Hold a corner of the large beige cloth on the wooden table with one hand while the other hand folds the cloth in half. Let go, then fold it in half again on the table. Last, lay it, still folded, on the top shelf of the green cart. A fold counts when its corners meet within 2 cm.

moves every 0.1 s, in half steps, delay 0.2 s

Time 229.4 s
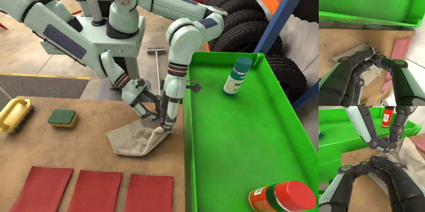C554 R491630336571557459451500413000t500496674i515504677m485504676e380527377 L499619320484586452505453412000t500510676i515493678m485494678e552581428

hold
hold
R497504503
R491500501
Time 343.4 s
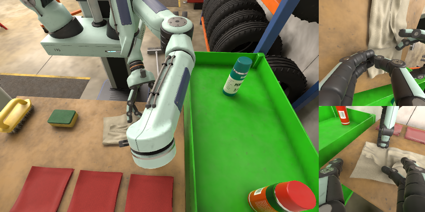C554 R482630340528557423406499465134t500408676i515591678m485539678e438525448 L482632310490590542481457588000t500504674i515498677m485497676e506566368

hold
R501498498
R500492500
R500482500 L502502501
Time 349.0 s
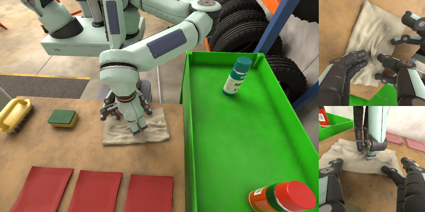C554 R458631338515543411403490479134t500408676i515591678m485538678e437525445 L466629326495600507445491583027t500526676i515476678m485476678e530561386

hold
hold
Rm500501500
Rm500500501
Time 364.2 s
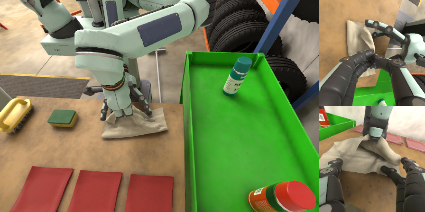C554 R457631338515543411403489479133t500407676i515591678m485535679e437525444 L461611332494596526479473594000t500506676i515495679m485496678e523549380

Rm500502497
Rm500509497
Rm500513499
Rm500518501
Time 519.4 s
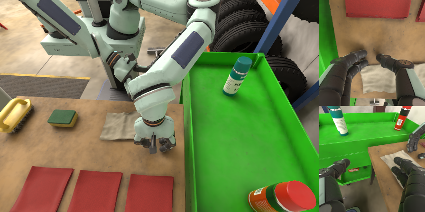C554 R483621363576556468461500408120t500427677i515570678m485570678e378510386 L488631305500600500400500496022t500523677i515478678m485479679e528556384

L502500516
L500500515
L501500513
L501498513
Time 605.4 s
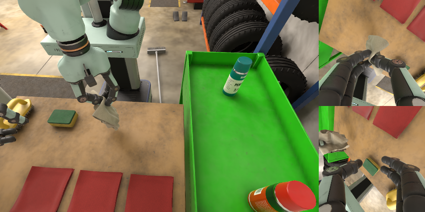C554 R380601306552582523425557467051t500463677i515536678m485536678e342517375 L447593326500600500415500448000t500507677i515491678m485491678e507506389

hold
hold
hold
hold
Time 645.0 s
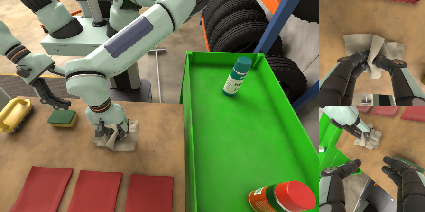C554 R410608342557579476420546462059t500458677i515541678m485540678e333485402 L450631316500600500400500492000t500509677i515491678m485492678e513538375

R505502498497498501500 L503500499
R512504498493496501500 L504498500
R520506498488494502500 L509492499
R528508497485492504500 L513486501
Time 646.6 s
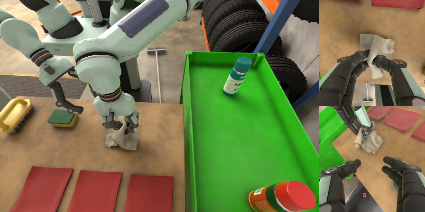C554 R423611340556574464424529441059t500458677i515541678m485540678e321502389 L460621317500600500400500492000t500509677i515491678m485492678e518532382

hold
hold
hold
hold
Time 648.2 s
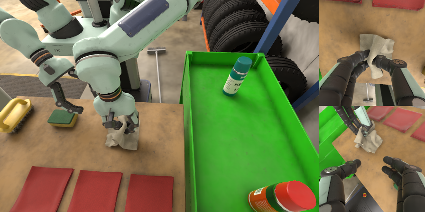C554 R423611340556574464424529441059t500458677i515541678m485540678e321502389 L460620317500600500400500492000t500509677i515491678m485492678e518531382

hold
hold
hold
hold
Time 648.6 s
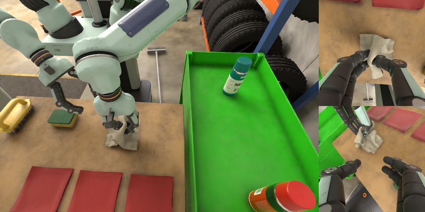C554 R423611340556574464424529441059t500458677i515541678m485540678e321502389 L460620317500600500400500492000t500509677i515491678m485492678e518531382

hold
hold
hold
hold
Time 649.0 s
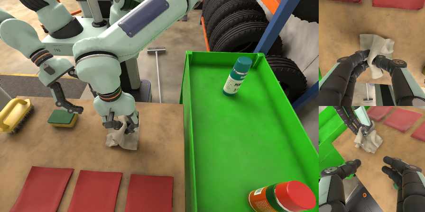C554 R423611340556574464424529441059t500458677i515541678m485540678e321502389 L460620317500600500400500492000t500509677i515491678m485492678e518531382

hold
hold
hold
hold
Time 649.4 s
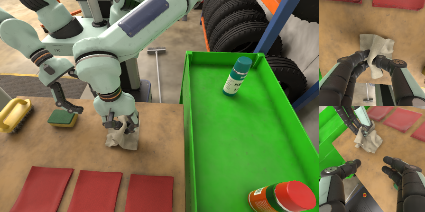C554 R423611340556574464424529441059t500458677i515541678m485540678e321502389 L460620317500600500400500492000t500509677i515491678m485492678e518531382

hold
hold
hold
hold
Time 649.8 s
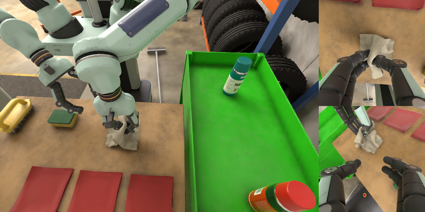C554 R423611340556574464424529441059t500458677i515541678m485540678e321502389 L460620317500600500400500492000t500509677i515491678m485492678e518531382

hold
hold
hold
hold
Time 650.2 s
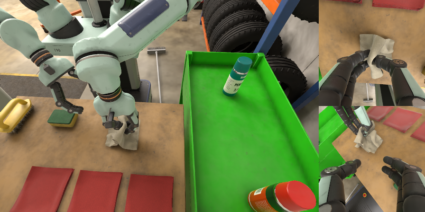C554 R423611340556574464424529441059t500458677i515541678m485540678e321502389 L460620317500600500400500492000t500509677i515491678m485492678e518531382

hold
hold
hold
hold
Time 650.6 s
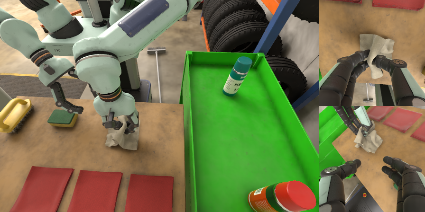C554 R423611340556574464424529441059t500458677i515541678m485540678e321502389 L460620317500600500400500492000t500509677i515491678m485492678e518531382

hold
hold
hold
hold
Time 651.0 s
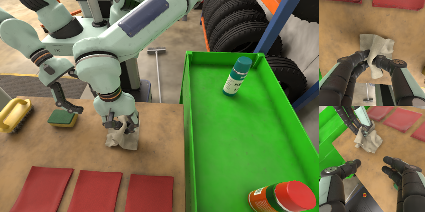C554 R423611340556574464424529441059t500458677i515541678m485540678e321502389 L460620317500600500400500492000t500509677i515491678m485492678e518531382

hold
hold
hold
hold
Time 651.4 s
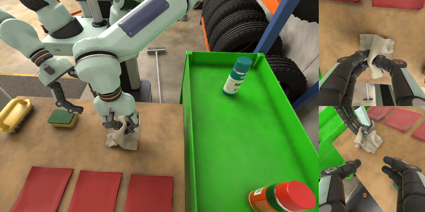C554 R423611340556574464424529441059t500458677i515541678m485540678e321502389 L460620317500600500400500492000t500509677i515491678m485492678e518531382

hold
hold
hold
hold
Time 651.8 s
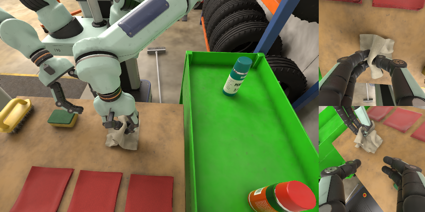C554 R423611340556574464424529441059t500458677i515541678m485540678e321502389 L460620317500600500400500492000t500509677i515491678m485492678e518531382

hold
hold
hold
hold
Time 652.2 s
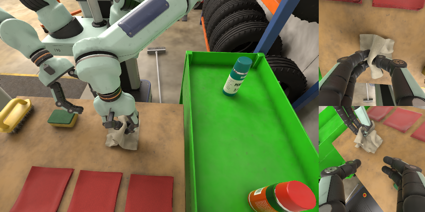C554 R423611340556574464424529441059t500458677i515541678m485540678e321502389 L460620317500600500400500492000t500509677i515491678m485492678e518531382

hold
hold
hold
hold
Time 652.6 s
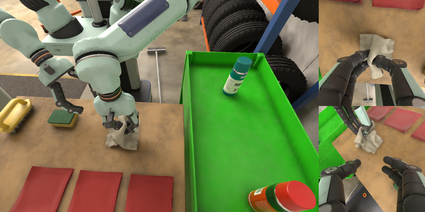C554 R423611340556574464424529441059t500458677i515541678m485540678e321502389 L460620317500600500400500492000t500509677i515491678m485492678e518531382

L504496502
L506494501
L511490500
L514486502
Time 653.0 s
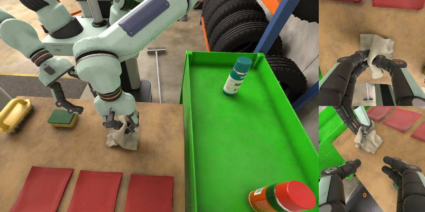C554 R423611340556574464424529441059t500458677i515541678m485540678e321502389 L460620317500600500400500492000t500509677i515491678m485492678e518531382

L519482502
L519482502
R501502498499500497500 L517480501
R502504496500498496500 L517478501500498500500
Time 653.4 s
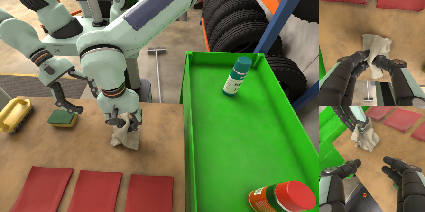C554 R423611340556574464424529441059t500458677i515541678m485540678e321502389 L464617317500600500400500492000t500509677i515491678m485492678e519529384

R501510492499496491500 L515476500500494500500
R505512489497494488500 L514474502500492500500
R506516487496494485500 L511476500500490500500
R506512487496494485500 L505478498500484500500
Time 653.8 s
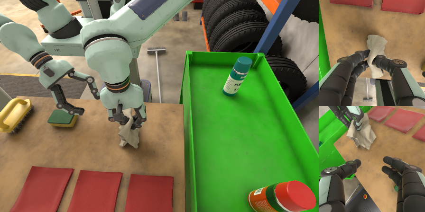C554 R424612339559572465426531440059t500458677i515541678m485540678e318506387 L467613318500600500400500490000t500509677i515491678m485492678e521526386

R503508488497496488500 L501482494503476499500e490488498
R501506492 L495484491503470499500
R502504496500498496500 L491488490500468500500
L491486490500468500500
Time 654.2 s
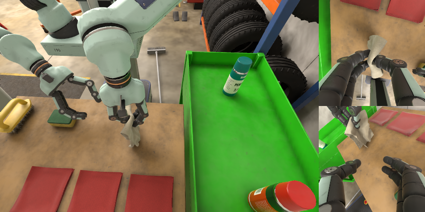C554 R425615336567566465432536437059t500458677i515541678m485540678e308519383 L468608317500600500402500478000t500509677i515491678m485492678e520522388

L493486491500466500500
L492486488500466500500
L491488490500468500500
L491488492500470500500
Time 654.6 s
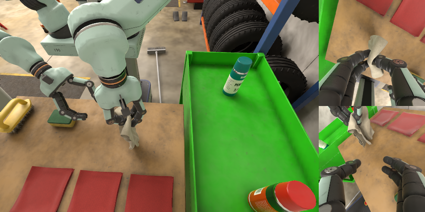C554 R425615336569564466433538436059t500458677i515541678m485540678e307521382 L467605315500600500410500455000t500509677i515491678m485492678e516518387

L494490493498478499500
L498492495498486499500e496498498
L499496497500492500500
L500500500
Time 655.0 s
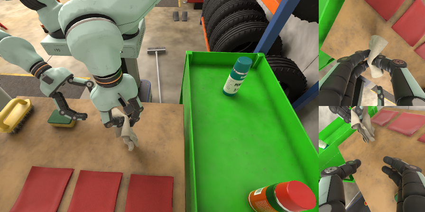C554 R425615336569564466433538436059t500458677i515541678m485540678e307521382 L465603313500600500423500437000t500509677i515492678m485492678e512515386

hold
hold
hold
hold
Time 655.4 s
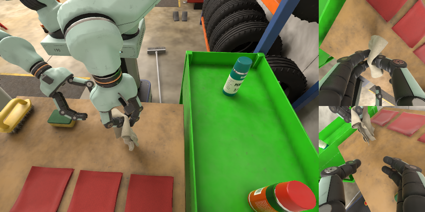C554 R425615336569564466433538436059t500458677i515541678m485540678e307521382 L465603313500600500424500435000t500509677i515492678m485492678e512515386

hold
hold
hold
hold
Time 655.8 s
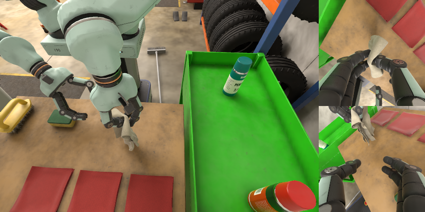C554 R425615336569564466433538436059t500458677i515541678m485540678e307521382 L465603313500600500424500435000t500509677i515492678m485492678e512515386

hold
hold
hold
hold
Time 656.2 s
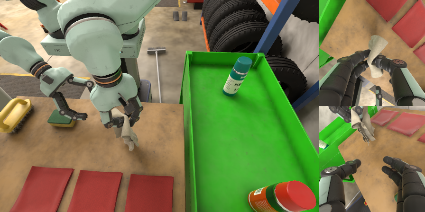C554 R425615336569564466433538436059t500458677i515541678m485540678e307521382 L465603313500600500424500435000t500509677i515492678m485492678e512515386

hold
hold
hold
hold
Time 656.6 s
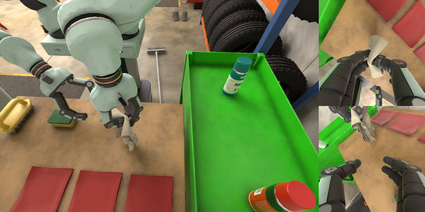C554 R425615336569564466433538436059t500458677i515541678m485540678e307521382 L465603313500600500424500435000t500509677i515492678m485492678e512515386

hold
hold
hold
hold
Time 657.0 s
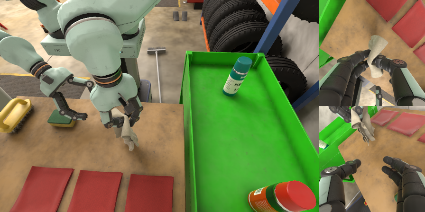C554 R425615336569564466433538436059t500458677i515541678m485540678e307521382 L465603313500600500424500435000t500509677i515492678m485492678e512515386

hold
hold
hold
hold
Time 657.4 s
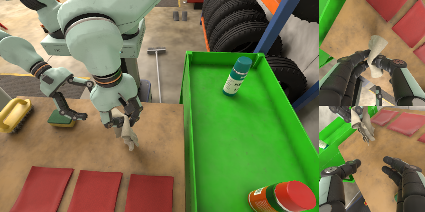C554 R425615336569564466433538436059t500458677i515541678m485540678e307521382 L465603313500600500424500435000t500509677i515492678m485492678e512515386

hold
hold
hold
hold
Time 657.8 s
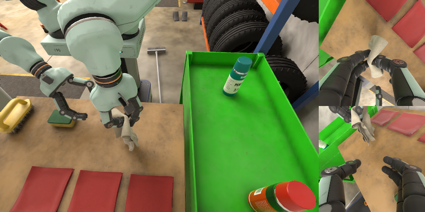C554 R425615336569564466433538436059t500458677i515541678m485540678e307521382 L465603313500600500424500435000t500509677i515492678m485492678e512515386

hold
hold
hold
hold
